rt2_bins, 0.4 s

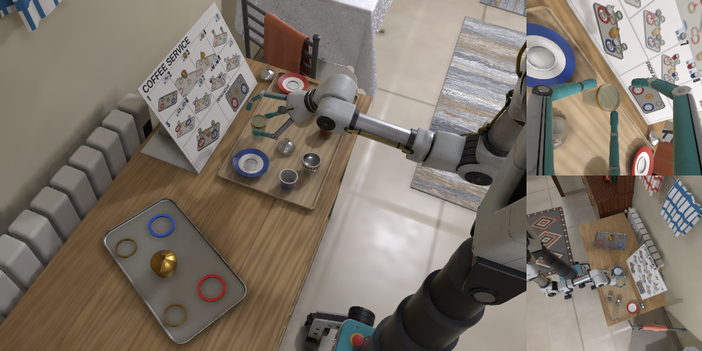R 577 -400 80, 73 -6 -68, 26 -89 36, 68, tips 0 -41 200, 35 20 200, -35 20 199. Base. Camera 263 473 1049, 18 -57 -80, -93 -37 5

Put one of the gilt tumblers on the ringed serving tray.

0 129 128 127 128 128 128 159 128 131 128 125 127 128 130 127 128 128 128 128
